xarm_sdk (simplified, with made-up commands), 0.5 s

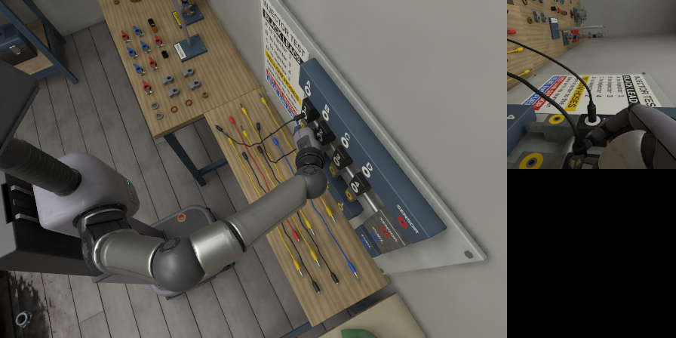R 627 -145 1127, 61 19 -77, 0 97 24, 2, tips 14 29 104, 14 49 105, 6 38 53, -8 36 47. Base. Camera 375 -426 1819, 10 38 -92, 89 -45 -8
arm.set_servo_cartesian([627.1, -144.8, 1127.4, 162.5, 36.5, 169.2])
arm.set_gripper_position(18)
arm.move_thumb(13.6, 29.1, 104.3)
arm.move_index(14.5, 48.9, 105.1)
arm.move_middle(5.8, 38.0, 52.8)
arm.move_ring(-8.4, 36.5, 46.9)
base.move(0.0, 0.0, 0.0)

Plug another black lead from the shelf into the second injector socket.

arm.set_servo_cartesian([633.8, -145.2, 1126.6, 167.3, 37.3, 171.8])
arm.set_gripper_position(0)
arm.move_thumb(14.2, 56.5, 91.4)
arm.move_index(18.2, 22.3, 91.1)
arm.move_middle(5.8, 38.0, 53.2)
arm.move_ring(-8.4, 36.0, 47.3)
